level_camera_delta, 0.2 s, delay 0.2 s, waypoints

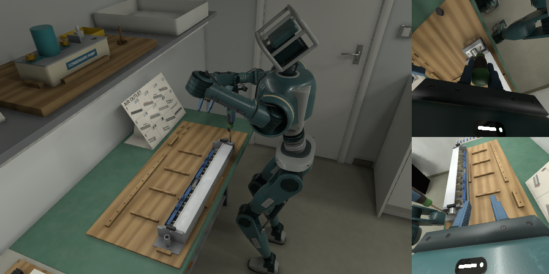R -36 812 1396, -32 50 -81, -93 0 37, 44. L 100 789 1275, 0 100 0, 40 0 -92, 29. Base. Camera 1828, -2 58 82, 100 3 0

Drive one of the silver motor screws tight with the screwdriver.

R499500499 L499505500500586499471 B499501500
